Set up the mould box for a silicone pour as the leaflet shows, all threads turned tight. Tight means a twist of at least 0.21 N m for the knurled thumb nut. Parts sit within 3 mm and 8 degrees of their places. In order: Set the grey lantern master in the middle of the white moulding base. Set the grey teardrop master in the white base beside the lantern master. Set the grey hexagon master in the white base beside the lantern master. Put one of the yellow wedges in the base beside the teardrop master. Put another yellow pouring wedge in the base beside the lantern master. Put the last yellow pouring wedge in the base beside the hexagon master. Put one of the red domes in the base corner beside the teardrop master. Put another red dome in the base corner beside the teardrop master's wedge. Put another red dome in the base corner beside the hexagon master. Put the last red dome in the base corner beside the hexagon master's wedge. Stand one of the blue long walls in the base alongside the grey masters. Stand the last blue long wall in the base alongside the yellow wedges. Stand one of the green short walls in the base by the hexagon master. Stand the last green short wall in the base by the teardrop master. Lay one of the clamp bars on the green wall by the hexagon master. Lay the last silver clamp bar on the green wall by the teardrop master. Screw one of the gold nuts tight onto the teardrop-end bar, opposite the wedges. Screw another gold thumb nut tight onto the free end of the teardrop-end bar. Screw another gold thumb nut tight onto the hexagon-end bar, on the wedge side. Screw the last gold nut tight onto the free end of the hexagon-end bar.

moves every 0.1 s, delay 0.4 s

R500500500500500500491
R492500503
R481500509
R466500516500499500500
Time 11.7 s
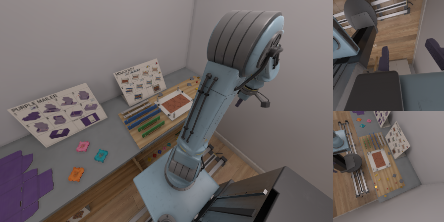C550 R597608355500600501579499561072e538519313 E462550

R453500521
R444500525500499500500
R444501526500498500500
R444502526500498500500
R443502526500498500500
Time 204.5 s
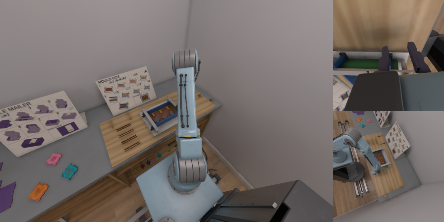C549 R544671410510599511571500430038e521552364 E467549

B500454500
B500447500
B500441500
B500438500
B500437500
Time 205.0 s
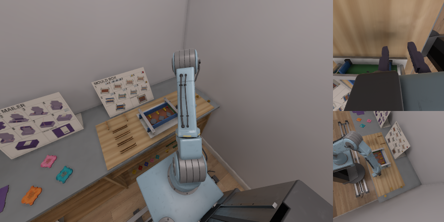C549 R544671410511599511571500430038e522552364 E467549

B500438500
B500442500
B500449500
B500456500
B500464499
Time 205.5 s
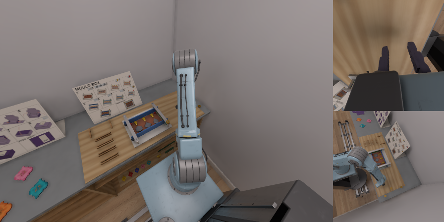C549 R544671410510599511571500430038e524552366 E467549

B500476499
B500487500
hold
hold
hold
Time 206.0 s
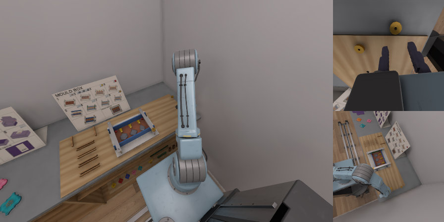C549 R543672410510599511571500430038e521553364 E467549

hold
hold
E509501
E533504
E565509
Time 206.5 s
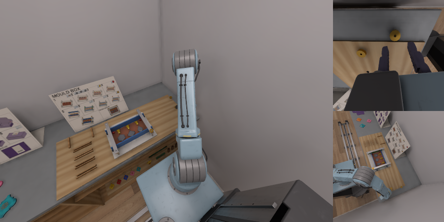C549 R544671410510599511571500430038e521552364 E467549

E594513
E606515
E596514
E566510
hold
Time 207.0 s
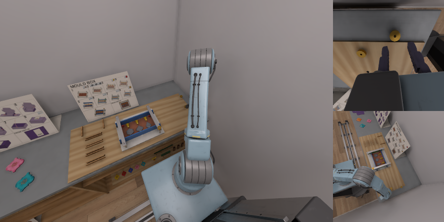C550 R564671404512599510563500422038e536552361 E473550

hold
hold
hold
hold
hold
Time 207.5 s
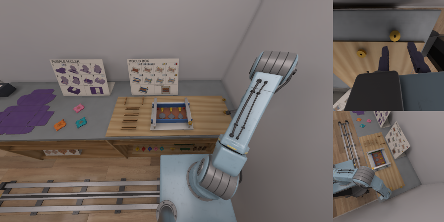C554 R631670362515599504523500403038e587551335 E499554

R502505500
R503511501
R502513501
R501510500
R501506499
R500502500
hold
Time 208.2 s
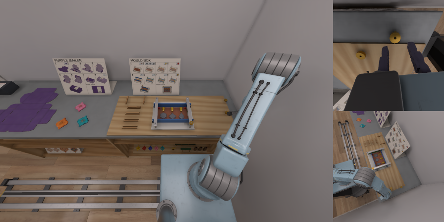C554 R633672360515599504521500402038e590553334 E500554

hold
hold
hold
hold
hold
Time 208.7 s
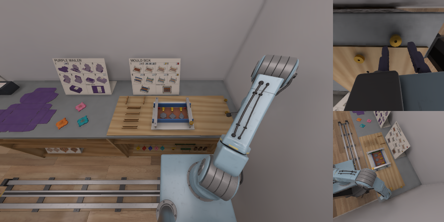C554 R634675360515599504521500402038e592555335 E500554

hold
R500503500
R501507500
R501511500
R502513500
R502512499500501500500
R502509499
R501505499
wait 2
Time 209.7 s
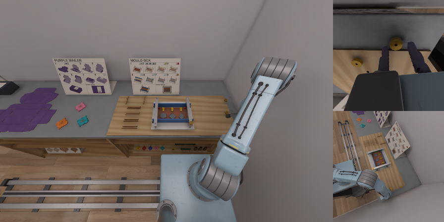C554 R634679360515599504521500402038e594558337 E500554

R500500500500500500481
hold
hold
hold
hold
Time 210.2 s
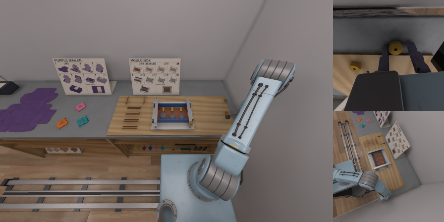C554 R635682360515599503521500402038e595560337 E500554

hold
R500497500500500500490
R500492500500499500500
R499482500500493500500
R497472501500486500500
R490457505500476500500
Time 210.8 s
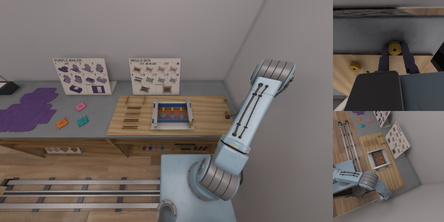C554 R635682360515599503521500402026e595560337 E500554

R481447510500466500500
R469450515500459500500
R458460521500455500500
R450474525500452500500
R445485527500450500500
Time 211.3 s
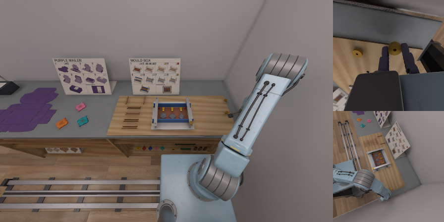C554 R632670361514599507541500409026e592550330 E500554

R444494527500450501500
R443498527500450501500
R445500526500450500500
R444501526500449500500
R442501527500450500500
